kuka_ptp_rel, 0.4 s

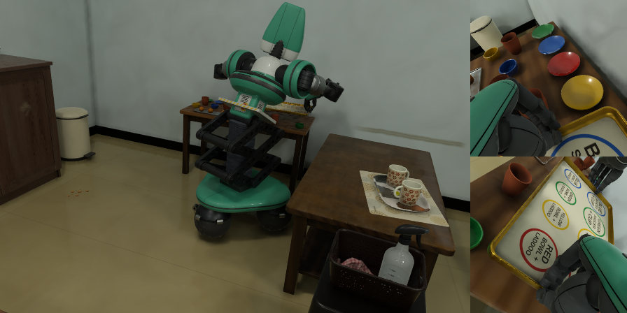R joints 102 11 -72 51 104 -78 -82, 665 21 590, 7 3 -100, -40 91 0, 0, tips 16 38 123, 18 49 124, 6 50 125, -13 50 122, -27 49 109. L joints 79 67 -60 107 41 -111 150, 566 432 591, 26 12 -96, 39 -92 -1, 0, tips 17 -39 124, 21 -50 125, 5 -51 124, -12 -51 121, -28 -50 110. Torso joints 14. Base. Camera -1426 -1200 1183, 69 61 -38, 68 -73 8

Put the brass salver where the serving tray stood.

R: PTP_REL {A1 0.75, A2 0.27, A3 0.53, A4 0.81, A5 -0.02, A6 -0.79, A7 1.01}
L: PTP_REL {A1 0.58, A2 0.40, A3 0.84, A4 0.77, A5 0.55, A6 -1.19, A7 -0.59}
L: SET_thumb({thumb_x -0.9, thumb_y 0.7, thumb_z 1.5})
L: SET_little({little_x 1.3, little_y 1.6, little_z -0.8})
